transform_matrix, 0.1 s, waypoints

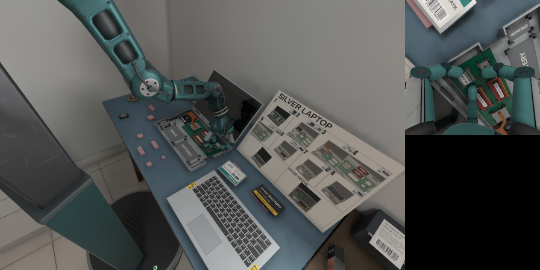R 358 -235 815, -21 1 -98, -9 100 3, 39, tips 0 -28 137, 24 14 136, -24 14 137. Base. Camera -140 -401 1419, 63 29 -72, 49 -87 8
matrix: -0.974 -0.090 -0.206 0.358 -0.093 0.996 0.007 -0.235 0.205 0.026 -0.979 0.815; gripper: 0.039; thumb: 0.000 -0.028 0.137; index: 0.024 0.014 0.136; middle: -0.024 0.014 0.137
base: 0.000 0.000 0.000

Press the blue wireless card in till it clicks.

matrix: -0.976 -0.099 -0.196 0.358 -0.102 0.995 0.007 -0.235 0.194 0.026 -0.981 0.817
